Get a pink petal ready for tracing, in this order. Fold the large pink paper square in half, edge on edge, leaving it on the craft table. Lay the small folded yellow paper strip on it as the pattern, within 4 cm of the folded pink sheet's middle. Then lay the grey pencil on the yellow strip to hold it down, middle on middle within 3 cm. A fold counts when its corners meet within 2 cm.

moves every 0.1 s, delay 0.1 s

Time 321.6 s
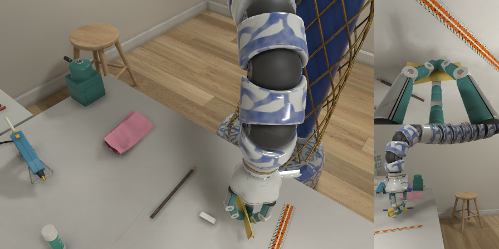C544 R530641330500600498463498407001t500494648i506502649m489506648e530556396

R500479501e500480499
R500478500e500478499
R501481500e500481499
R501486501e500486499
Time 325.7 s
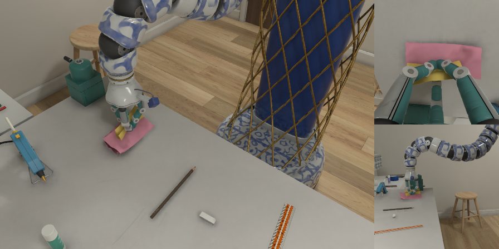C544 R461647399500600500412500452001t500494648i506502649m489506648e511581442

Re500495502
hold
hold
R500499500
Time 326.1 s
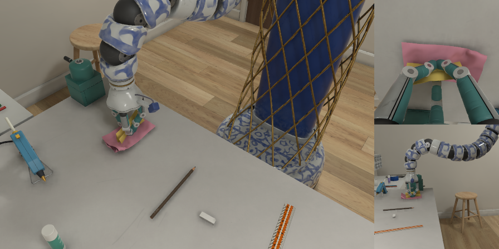C544 R462651399500600500412500452001t500493648i506502649m489506648e511581442

hold
Rt500513493i483491489m517490490
Rt500500496i496499494m506497494
Rt500485499i512508498m492504498
Rt500482499i518512498m487508499
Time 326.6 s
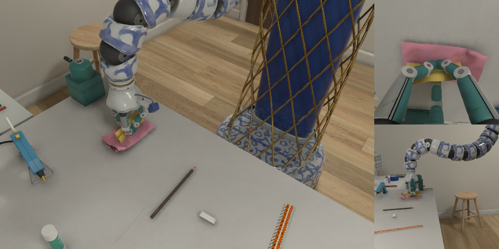C544 R461651399500600500412500453002t500492647i506502647m489506647e511581442

Rt500479500i520513500m484509500
Rt500488500i513508501m490506501
Rt500495499i505503500
hold
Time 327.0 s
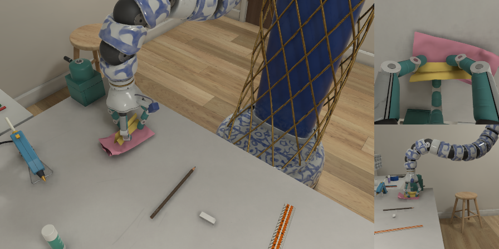C544 R461651399500600500412500453041t500471646i525514646m475514647e511581443

Rt500501500m501500500
Rm501500500
hold
R501498500
R501497500
R501497500
R501496500
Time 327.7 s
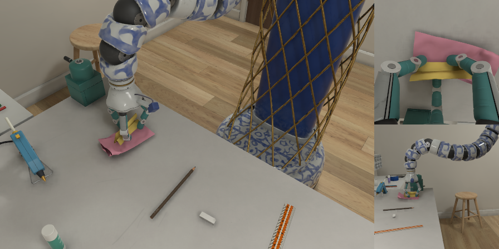C544 R461650399500600500412500452040t500472647i524514646m476514647e511581442

R501495500
R501494500
R501493501
R501492501
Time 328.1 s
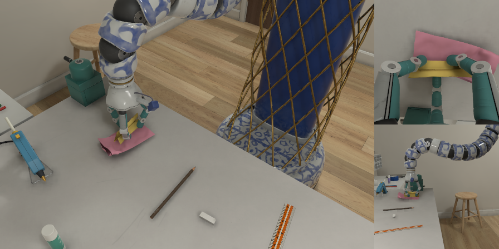C544 R461649399500600500412500452040t500472647i524514646m476514647e511580442

R501490501
R502487500
R502484500
R502481500
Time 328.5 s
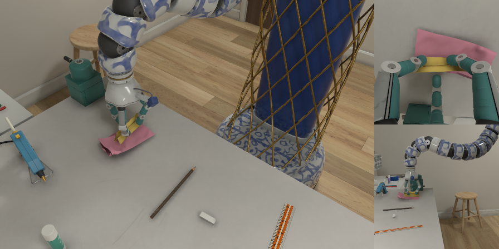C544 R461646399500600499412500453040t500472647i524514646m476514647e512579442

R502477500
R501474500
R501471500
R501474500
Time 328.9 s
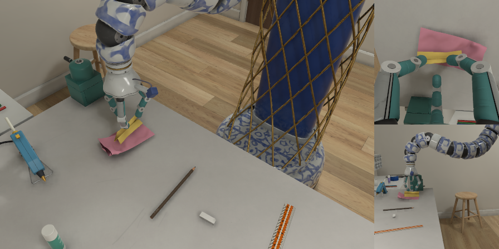C544 R461638399500600499412500452040t500472647i524514646m476514647e512575440

R502482500
hold
hold
hold
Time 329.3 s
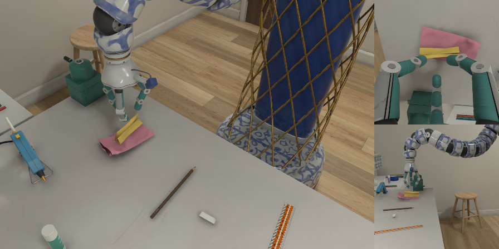C544 R461633399500600500412500453040t500472647i524514646m476514647e513572439

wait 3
R501499499
R501498499
hold
hold
R501499500
hold
hold
R501500500499492500500e501497502
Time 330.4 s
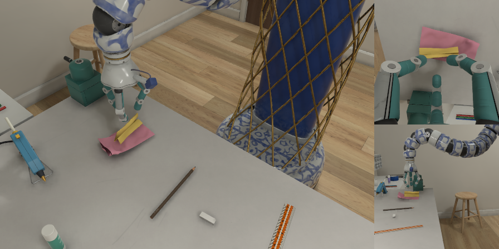C544 R461633399500600500412500452040t500472647i524514646m476514647e512571439

R501500500497484500500
R502501500496478499500
R502503500497476499500
R502502500497475499500
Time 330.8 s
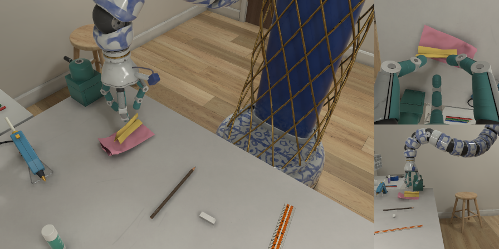C544 R461633399501600497421498438040t500472647i524514646m476514647e513571440

R502502500496475499500
R502501500496475499500
R502501500496475499500
R502501499496475500500
